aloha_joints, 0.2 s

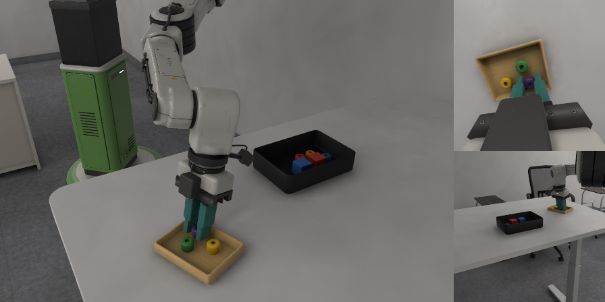R joints 91 83 -93 29 -103 75 -122, 509 -690 25, -11 -21 -97, -88 48 0, 22. Torso joints 390. Camera 704 -1230 516, -22 84 -50, 97 25 0
[1.591, 1.448, -1.617, 0.498, -1.790, 1.311, -2.126, 0.24, 0.390]

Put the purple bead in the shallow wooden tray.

[1.591, 1.448, -1.617, 0.498, -1.790, 1.311, -2.125, 0.39, 0.390]
